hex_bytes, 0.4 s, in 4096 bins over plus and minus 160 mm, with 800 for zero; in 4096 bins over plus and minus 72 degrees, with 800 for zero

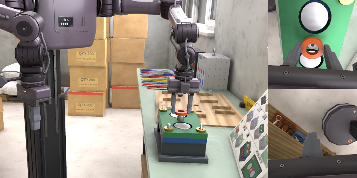R -275 324 777, 0 100 0, -73 0 68, 0. L 188 343 1012, 0 100 0, 100 0 0, 47. Base. Camera 491, 1 26 97, 100 -3 0

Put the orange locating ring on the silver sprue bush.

800800800800800800FEF81680D7FF800800800A82800800800
